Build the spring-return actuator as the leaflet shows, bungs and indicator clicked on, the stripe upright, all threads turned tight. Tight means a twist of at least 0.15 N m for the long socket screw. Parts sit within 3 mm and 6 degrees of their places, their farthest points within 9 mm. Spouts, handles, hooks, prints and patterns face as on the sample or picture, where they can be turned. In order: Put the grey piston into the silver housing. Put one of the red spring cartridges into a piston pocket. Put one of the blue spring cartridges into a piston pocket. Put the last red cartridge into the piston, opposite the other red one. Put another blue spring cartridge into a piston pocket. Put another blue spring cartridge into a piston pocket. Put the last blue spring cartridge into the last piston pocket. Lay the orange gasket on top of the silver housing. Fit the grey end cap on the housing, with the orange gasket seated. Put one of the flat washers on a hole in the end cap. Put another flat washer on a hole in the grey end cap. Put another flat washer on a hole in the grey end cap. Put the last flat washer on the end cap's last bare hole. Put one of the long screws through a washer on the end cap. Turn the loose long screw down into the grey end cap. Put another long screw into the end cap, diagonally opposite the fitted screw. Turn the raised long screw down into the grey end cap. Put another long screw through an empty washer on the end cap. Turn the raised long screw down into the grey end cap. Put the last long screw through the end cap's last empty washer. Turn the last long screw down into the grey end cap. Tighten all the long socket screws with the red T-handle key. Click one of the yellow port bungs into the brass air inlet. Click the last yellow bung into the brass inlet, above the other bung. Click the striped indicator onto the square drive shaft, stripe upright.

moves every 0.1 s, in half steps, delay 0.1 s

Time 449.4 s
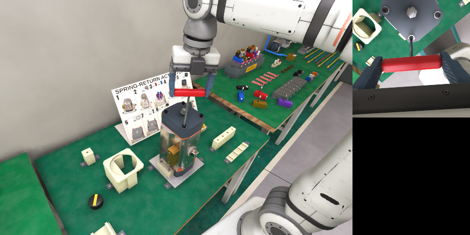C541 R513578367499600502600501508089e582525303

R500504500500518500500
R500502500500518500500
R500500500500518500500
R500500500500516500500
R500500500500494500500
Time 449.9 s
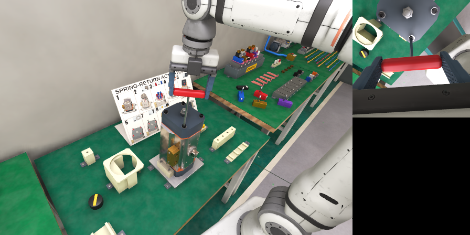C541 R513579367500600502600501492089e582525303

hold
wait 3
R500500500
R500502500
R500504500
R500506500
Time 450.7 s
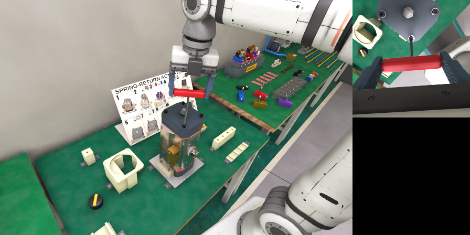C541 R513579367500600502600500497089e582525303

R500506500
hold
hold
hold
R500504500
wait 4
R500506500
R500508500
hold
R500508500500508500500
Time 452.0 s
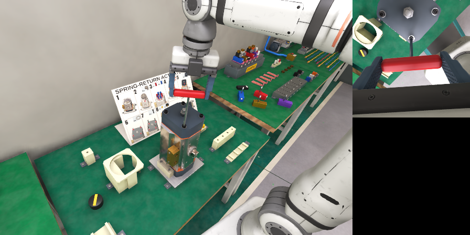C541 R513579367499600502600501497089e582525303

R500508500500522500500
R500508500500534500500
R500508502498538500500
R500508502498538500500
R500508500500540500500
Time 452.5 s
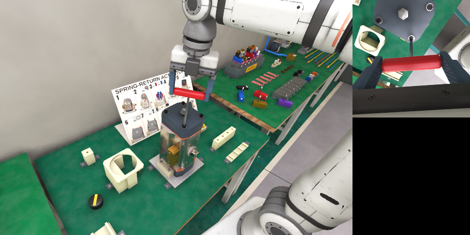C541 R513579367499600501597501475089e582525303

R500500500500492500500
R500500500500478500500
hold
R500500500
hold
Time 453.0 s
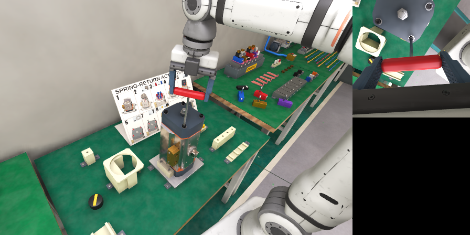C541 R513579367499600501597501475089e582525303

R500496500
R500486500
R498472500
R486462502500496500500
R469464505500492500500
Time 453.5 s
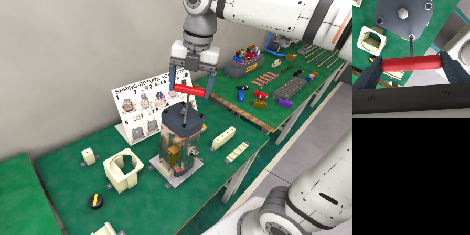C541 R513575367499600501597501475089e582525303

R443490510500486500500
R420520513500480500500
R406544514500476500500
R404554513500476500500
R408558514500474502500
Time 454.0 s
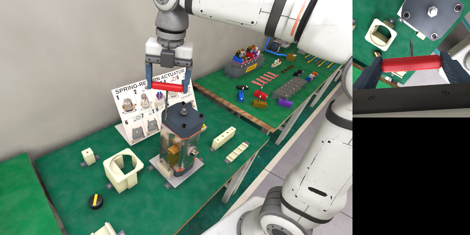C541 R495578369500600501600500490089e571526311

R408562514500472502500
R408566514500470500500
R408566514500470500500
R412566514500470502500
R414566515500468502500
